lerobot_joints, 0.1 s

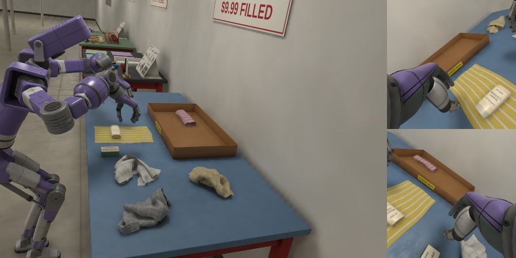R joints 108 72 -57 128 73 -80 50, 479 -232 172, -1 7 -100, 99 10 -1, 39, tips 15 20 124, 21 74 126, 4 74 125, -13 74 122. L joints 118 42 -71 124 63 -86 66, 494 56 163, -2 -7 -100, -97 24 0, 41, tips 15 -19 124, 21 -75 125, 4 -76 125, -13 -76 122. Torso joints 327. Base. Camera 273 -1570 694, 35 86 -37, 94 -33 12
{"right_j1.pos": 108.3, "right_j2.pos": 72.0, "right_j3.pos": -57.3, "right_j4.pos": 128.0, "right_j5.pos": 72.7, "right_j6.pos": -80.4, "right_j7.pos": 49.6, "right_grip.pos": 41, "right_thumb_x.pos": 14.7, "right_thumb_y.pos": 19.9, "right_thumb_z.pos": 124.5, "right_index_x.pos": 20.9, "right_index_y.pos": 73.6, "right_index_z.pos": 125.6, "right_middle_x.pos": 3.8, "right_middle_y.pos": 74.0, "right_middle_z.pos": 125.4, "right_ring_x.pos": -12.8, "right_ring_y.pos": 74.4, "right_ring_z.pos": 121.5, "left_j1.pos": 118.3, "left_j2.pos": 42.0, "left_j3.pos": -71.2, "left_j4.pos": 123.8, "left_j5.pos": 63.4, "left_j6.pos": -86.2, "left_j7.pos": 66.0, "left_grip.pos": 43, "left_thumb_x.pos": 15.2, "left_thumb_y.pos": -19.1, "left_thumb_z.pos": 124.2, "left_index_x.pos": 21.0, "left_index_y.pos": -75.3, "left_index_z.pos": 125.2, "left_middle_x.pos": 4.3, "left_middle_y.pos": -75.6, "left_middle_z.pos": 125.2, "left_ring_x.pos": -12.6, "left_ring_y.pos": -76.1, "left_ring_z.pos": 121.7, "t1.pos": 326.9, "forward.pos": 0.0, "left.pos": 0.0, "turn_left.pos": 0.0}

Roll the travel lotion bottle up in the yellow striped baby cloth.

{"right_j1.pos": 108.4, "right_j2.pos": 71.4, "right_j3.pos": -57.5, "right_j4.pos": 127.8, "right_j5.pos": 72.5, "right_j6.pos": -80.8, "right_j7.pos": 49.7, "right_grip.pos": 41, "right_thumb_x.pos": 14.8, "right_thumb_y.pos": 19.7, "right_thumb_z.pos": 124.5, "right_index_x.pos": 20.9, "right_index_y.pos": 73.7, "right_index_z.pos": 125.6, "right_middle_x.pos": 3.9, "right_middle_y.pos": 73.7, "right_middle_z.pos": 125.4, "right_ring_x.pos": -12.8, "right_ring_y.pos": 74.1, "right_ring_z.pos": 121.5, "left_j1.pos": 118.1, "left_j2.pos": 42.3, "left_j3.pos": -71.1, "left_j4.pos": 123.5, "left_j5.pos": 63.5, "left_j6.pos": -85.9, "left_j7.pos": 65.6, "left_grip.pos": 43, "left_thumb_x.pos": 15.3, "left_thumb_y.pos": -19.0, "left_thumb_z.pos": 124.0, "left_index_x.pos": 21.0, "left_index_y.pos": -75.4, "left_index_z.pos": 125.2, "left_middle_x.pos": 4.3, "left_middle_y.pos": -76.2, "left_middle_z.pos": 125.3, "left_ring_x.pos": -12.6, "left_ring_y.pos": -76.5, "left_ring_z.pos": 121.7, "t1.pos": 326.9, "forward.pos": -29.8, "left.pos": -18.5, "turn_left.pos": -0.3}
